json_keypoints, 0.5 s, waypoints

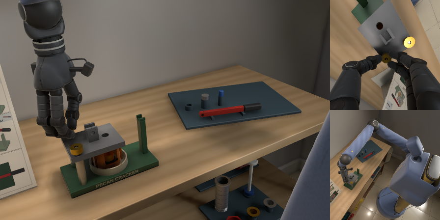R 583 389 128, 0 0 -100, -78 63 0, 15, tips 0 -19 175, 15 19 177, -15 18 177. Camera -75 464 481, 79 -40 -46, -47 -88 -4
{"arm": {"points": [582.8, 389.7, 247.5, 596.7, 378.3, 127.6, 569.6, 400.1, 127.4], "thumb": [0.0, -18.9, 175.2], "index": [15.2, 18.9, 177.2], "middle": [-15.2, 17.9, 176.6]}}

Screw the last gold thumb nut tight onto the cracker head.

{"arm": {"points": [579.7, 388.6, 247.5, 579.5, 378.3, 127.5, 579.9, 398.3, 127.4], "thumb": [0.0, 2.1, 165.2], "index": [15.2, 0.1, 169.7], "middle": [-15.2, 2.7, 170.4]}}
